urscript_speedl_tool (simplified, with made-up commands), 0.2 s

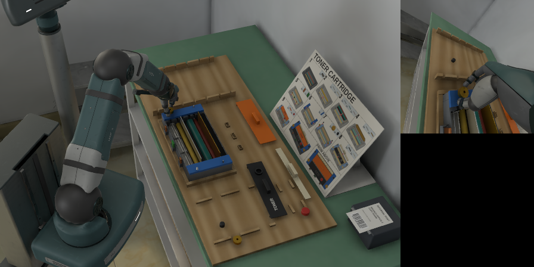R -111 1303 1426, 0 100 0, 33 0 94, 18, tips 12 24 124, 19 69 126, 6 45 69. Base. Camera 1386, 0 71 71, 100 0 0

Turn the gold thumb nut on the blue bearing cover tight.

speedl(in_tool([0.000, 0.000, 0.000, 0.00, 0.00, 0.00]), a=5)
rq_move(232)
set_thumb([-0.050, 0.030, 0.001])
set_index([0.041, -0.033, 0.001])
set_middle([0.000, 0.000, 0.000])
set_base([0.000, 0.000, 0.00])
